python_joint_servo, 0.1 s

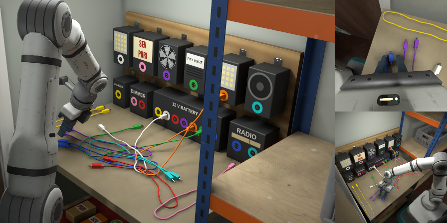R joints -36 15 119 41 47 -105, 368 359 49, -19 46 -87, 93 38 0, 29. Torso joints 341. Camera -288 -744 667, 65 64 -40, 71 -70 4
arm.servo_j([-0.634, 0.255, 2.068, 0.719, 0.820, -1.830])
arm.gripper.move(0.029)
torso.move(0.341)

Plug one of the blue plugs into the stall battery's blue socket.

arm.servo_j([-0.669, 0.273, 2.066, 0.738, 0.783, -1.805])
arm.gripper.move(0.022)
